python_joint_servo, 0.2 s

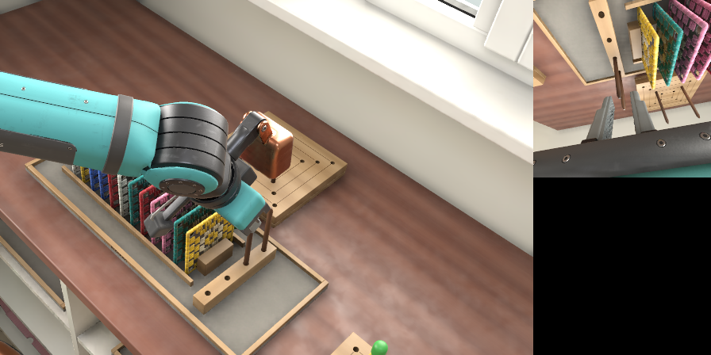R joints 51 -12 116 24 55 -52, 467 -381 949, 50 -7 -86, 15 99 0, 24. Camera -34 -667 1593, 64 33 -70, 55 -83 11
arm.servo_j([0.890, -0.203, 2.017, 0.427, 0.965, -0.916])
arm.gripper.move(0.024)

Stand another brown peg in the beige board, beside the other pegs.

arm.servo_j([0.900, -0.205, 2.026, 0.425, 0.965, -0.926])
